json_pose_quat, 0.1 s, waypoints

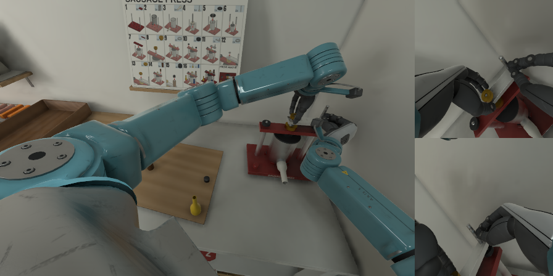R 690 125 238, 72 67 -16, 69 -71 13, 0, tips 14 44 123, 22 49 125, 4 49 124. L 643 203 231, 0 0 -100, -87 -50 0, 37, tips 16 -21 124, 24 -73 125, 6 -73 125. Base. Head 47 42. Camera 110 61 552, 50 54 -67, 74 -68 0
{"right": {"position": [0.690, 0.125, 0.238], "rotation": [0.195, -0.689, -0.326, -0.618], "gripper": 0.000, "thumb": [0.014, 0.044, 0.123], "index": [0.022, 0.049, 0.125], "middle": [0.004, 0.049, 0.124]}, "left": {"position": [0.643, 0.203, 0.231], "rotation": [0.001, -0.866, 0.501, -0.001], "gripper": 0.037, "thumb": [0.016, -0.021, 0.124], "index": [0.024, -0.073, 0.125], "middle": [0.006, -0.073, 0.125]}, "base": [0.000, 0.000, 0.000], "head": [0.827, 0.739]}

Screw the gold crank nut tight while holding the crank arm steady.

{"right": {"position": [0.690, 0.126, 0.238], "thumb": [0.016, 0.051, 0.121], "index": [0.020, 0.043, 0.123], "middle": [0.005, 0.047, 0.124]}, "left": {"rotation": [0.001, -0.864, 0.503, -0.001], "gripper": 0.017, "thumb": [0.016, -0.033, 0.124], "index": [0.024, -0.061, 0.125], "middle": [0.006, -0.062, 0.125]}, "base": [0.001, 0.000, 0.000], "head": [0.814, 0.739]}
